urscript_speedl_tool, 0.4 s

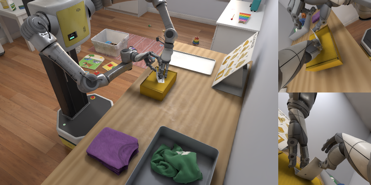R 115 701 993, 69 46 -56, 46 -87 -16, 41, tips 13 17 135, 26 74 135, 7 74 135, -11 44 71. L 166 800 1102, 2 100 9, 27 -10 96, 40, tips 30 -105 101, 25 -158 100, 11 -164 111, -19 -156 106. Base. Camera 1633, 0 68 73, 100 0 0

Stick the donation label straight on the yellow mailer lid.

speedl(in_tool([-0.218, -0.004, -0.024, 0.24, 0.17, 0.10]), a=5) # right
rq_move(205) # right
set_thumb([0.002, 0.013, -0.003]) # right
set_index([0.000, 0.000, 0.000]) # right
set_middle([0.000, 0.000, 0.000]) # right
set_ring([0.000, 0.000, 0.000]) # right
speedl(in_tool([0.001, -0.001, -0.001, 0.00, 0.00, 0.00]), a=5) # left
rq_move(171) # left
set_thumb([0.000, 0.000, 0.000]) # left
set_index([0.002, 0.001, 0.002]) # left
set_middle([-0.007, -0.003, -0.001]) # left
set_ring([0.000, 0.000, 0.000]) # left
set_base([0.000, 0.000, 0.000])
